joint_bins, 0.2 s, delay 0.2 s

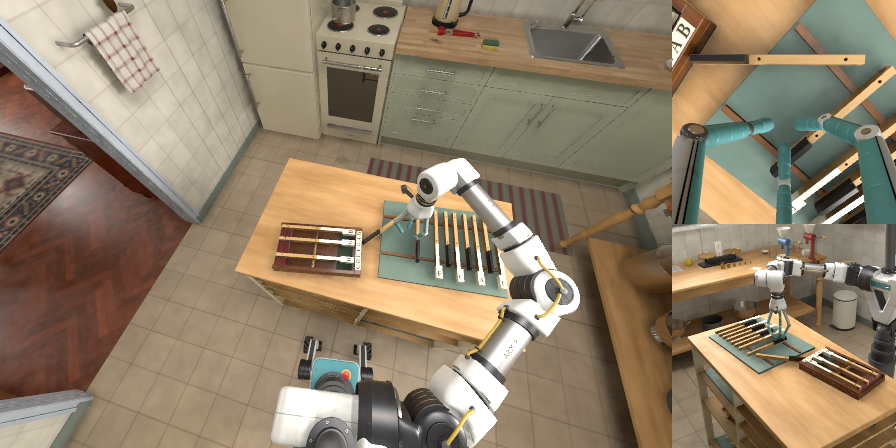R joints 111 46 -92 82 -82 98 -65, 614 -224 106, -1 1 -100, 20 -98 -1, 27, tips 0 -20 199, 17 10 200, -17 10 200. Torso joints 225. Base. Camera 185 0 909, 47 5 -88, 10 -99 0

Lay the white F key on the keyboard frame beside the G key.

126 134 128 113 124 128 118 38 128 128 128 128 128 128 128 128 128 128 128 128 128
